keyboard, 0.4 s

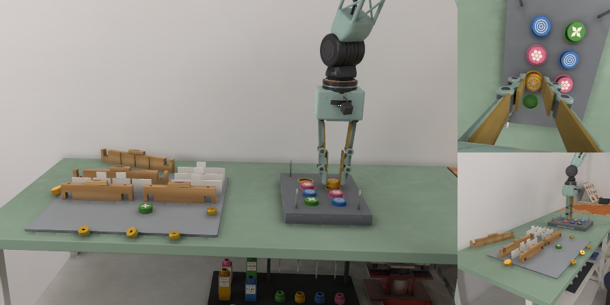R 288 462 1315, 0 100 0, -100 0 6, 35. Base. Camera 530, 0 29 96, 100 0 0

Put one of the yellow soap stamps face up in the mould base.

> f8 x11
